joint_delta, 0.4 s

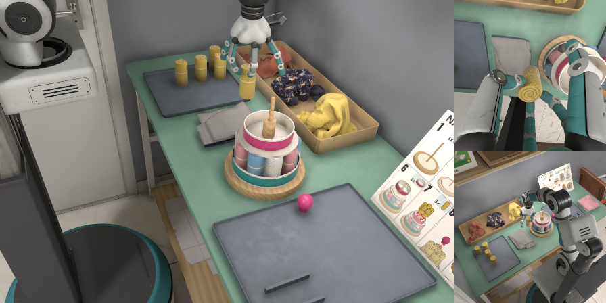R joints 7 28 106 0 46 133, 573 -62 1040, 0 0 -100, -77 -64 0, 38, tips 0 -27 146, 90 -29 145, 16 21 146, -16 21 146, -89 -29 145. Torso joints 783. Base. Camera 91 -933 1574, 34 69 -65, 91 -42 3

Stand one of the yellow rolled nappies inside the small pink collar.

R592518412495568441485t500504498i500500500m497496498r503496498l499499500 B500500500
